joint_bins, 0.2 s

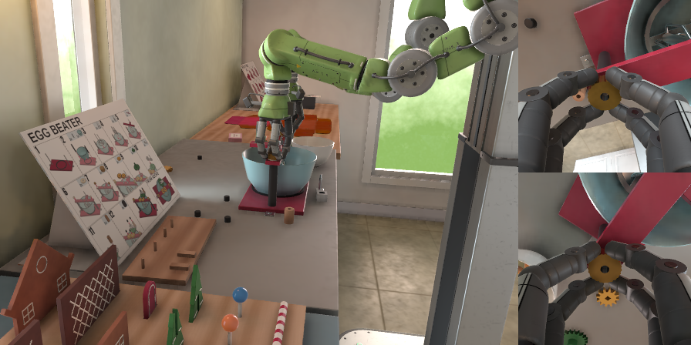R joints -5 -11 33 94 113 156 83, 436 -162 974, 0 0 -100, 82 58 0, 3, tips 19 -11 146, 18 8 146, -18 11 146, -18 -9 145. L joints -14 -30 75 57 134 129 -143, 438 108 972, 0 0 -100, -36 -93 0, 6, tips 21 8 145, 18 -14 147, -18 -8 145, -18 12 147. Torso joints 846. Base. Camera 320 1184 1269, 14 -94 -31, -99 -15 3

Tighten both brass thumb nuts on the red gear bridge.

128 128 128 128 128 128 128 0 127 126 128 128 130 128 128 130 128 128 126 129 129 130 127 127 127 131 138 38 128 132 128 128 124 129 128 125 128 128 132 128 128 128 128 128
